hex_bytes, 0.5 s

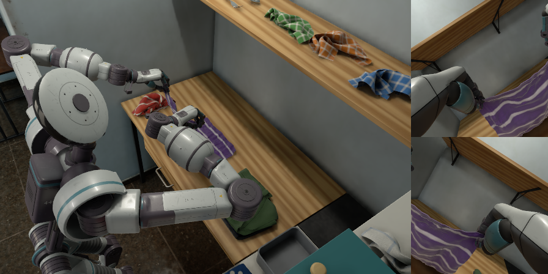R -19 1047 1113, 38 87 32, 67 -50 55, 0, tips 21 51 152, 29 68 154, 6 67 154. L -180 1045 1365, 46 86 22, -79 51 -34, 0, tips 18 -54 153, 30 -65 156, 6 -64 156. Base. Camera 2212, 2 71 70, 100 -2 0

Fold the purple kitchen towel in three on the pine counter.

7D39B58C483A808807FFF80080080080080080080080080079D6468C87C5813817FFF800800800800800800800800800800800800
